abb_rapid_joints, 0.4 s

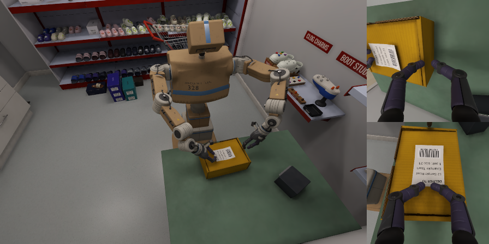R joints 95 4 -112 40 -42 51 143, 530 -16 106, -6 68 -73, 100 10 1, 10, tips 0 -14 144, 0 13 144. L joints 107 23 -114 67 -61 32 56, 509 191 109, 3 -34 -94, -9 94 -34, 13, tips 0 15 146, 0 -14 147. Torso joints 465. Base. Camera 975 -237 961, -64 7 -76, 14 99 -2
T_ROB_R: MoveAbsJ [94.9,3.9,-112.0,40.0,-42.3,51.0,143.4], vmax, fine, tool0;
T_ROB_R: g_MoveTo 10.3;
T_ROB_R: Set_thumb [0.0,-13.8,144.0];
T_ROB_R: Set_index [0.0,13.1,144.0];
T_ROB_L: MoveAbsJ [107.3,23.1,-114.3,67.2,-61.2,32.2,56.2], vmax, fine, tool0;
T_ROB_L: g_MoveTo 13.1;
T_ROB_L: Set_thumb [0.0,15.2,146.0];
T_ROB_L: Set_index [0.0,-14.4,146.5];
Set_torso [465.4];
Set_base [0.0,0.0,0.0];

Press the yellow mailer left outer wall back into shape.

T_ROB_R: MoveAbsJ [94.6,2.5,-112.9,38.4,-42.3,51.6,144.0], vmax, fine, tool0;
T_ROB_R: g_MoveTo 18.1;
T_ROB_R: Set_thumb [0.0,-17.8,146.0];
T_ROB_R: Set_index [0.0,17.2,146.1];
T_ROB_L: MoveAbsJ [103.8,22.1,-114.7,65.2,-59.2,30.9,55.4], vmax, fine, tool0;
T_ROB_L: g_MoveTo 13.9;
T_ROB_L: Set_thumb [0.0,15.1,146.0];
